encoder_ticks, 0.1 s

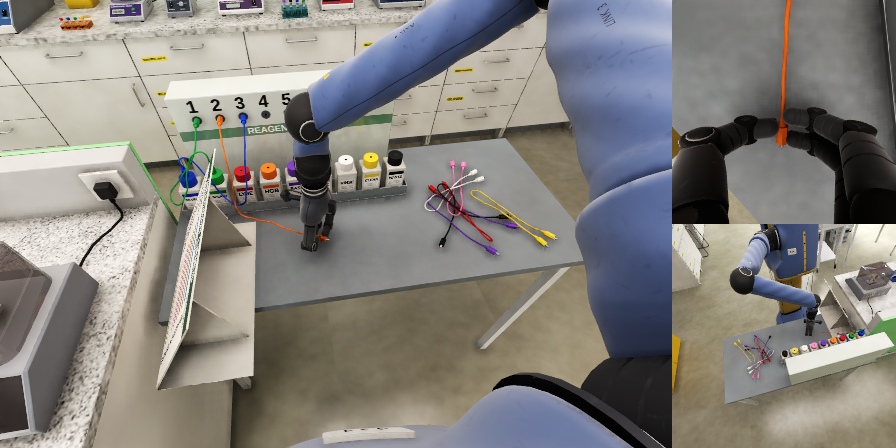R joints 105 27 -126 116 -58 -1 -152, 647 -108 827, 0 0 -100, 84 -55 0, 5, tips 0 -17 158, 15 8 160, -15 13 160. Torso joints 699. Base. Camera 132 -24 1510, 62 -16 -77, -25 -97 0
3242,2350,609,3367,1387,2042,319,5,0,-17,158,15,8,160,-15,13,160,699,0,0,2048

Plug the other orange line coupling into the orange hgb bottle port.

3246,2352,611,3369,1385,2046,320,0,0,-5,152,15,-3,154,-15,3,155,699,0,0,2048
